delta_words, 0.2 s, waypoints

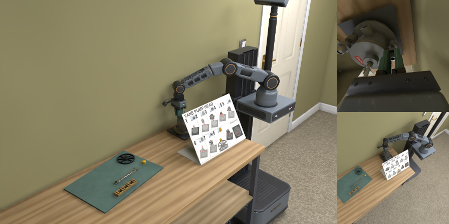R 50 985 2009, 0 100 0, -59 0 81, 12. Base. Camera 1097, -1 43 90, 100 2 0

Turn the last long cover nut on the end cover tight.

R left 1 up 1 near 1 tipaway 0 open 10 B500500500
